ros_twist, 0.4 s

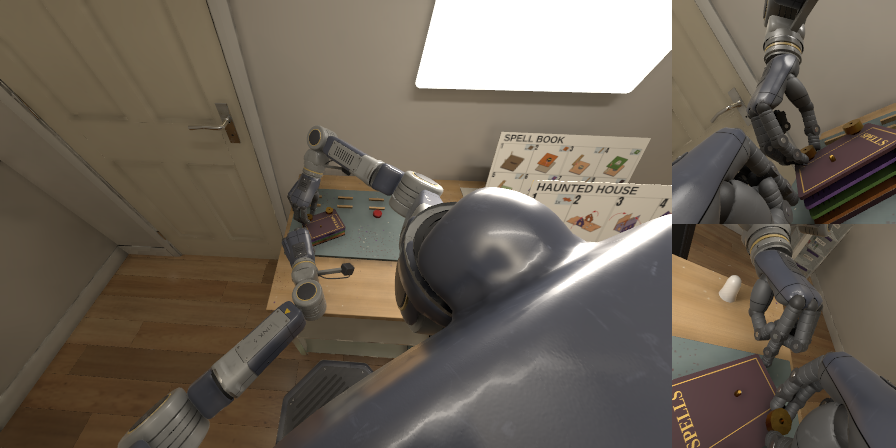R 502 -297 67, 0 0 -100, -27 96 0, 16, tips 15 31 123, 24 63 125, 6 63 125, -10 40 63, -21 39 58. L 447 -241 54, 54 -36 -76, -73 24 -63, 0, tips 21 -44 80, 18 -46 124, 6 -43 74, -10 -40 66, -22 -39 60. Base. Head -41 52. Camera 90 -52 627, 46 -41 -79, -66 -75 0

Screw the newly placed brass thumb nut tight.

right_twist: {linear: {x: -0.003, y: -0.001, z: -0.003}, angular: {x: -0.03, y: 0.00, z: -0.94}}
right_gripper: {position: 0.000}
right_thumb: {thumb_x: 0.000, thumb_y: 0.000, thumb_z: 0.000}
right_index: {index_x: 0.000, index_y: 0.000, index_z: 0.000}
right_middle: {middle_x: 0.000, middle_y: 0.000, middle_z: 0.000}
right_ring: {ring_x: 0.000, ring_y: 0.000, ring_z: -0.012}
right_little: {little_x: 0.000, little_y: 0.003, little_z: -0.004}
left_twist: {linear: {x: 0.000, y: 0.000, z: 0.000}, angular: {x: 0.00, y: 0.00, z: 0.00}}
left_gripper: {position: 0.000}
left_thumb: {thumb_x: 0.000, thumb_y: 0.000, thumb_z: 0.000}
left_index: {index_x: 0.000, index_y: 0.000, index_z: 0.000}
left_middle: {middle_x: 0.000, middle_y: 0.000, middle_z: 0.000}
left_ring: {ring_x: 0.000, ring_y: 0.000, ring_z: 0.000}
left_little: {little_x: 0.000, little_y: 0.000, little_z: 0.000}
cmd_vel: {linear: {x: 0.000, y: 0.000}, angular: {z: 0.000}}
head: {pan: 0.00, tilt: 0.00}
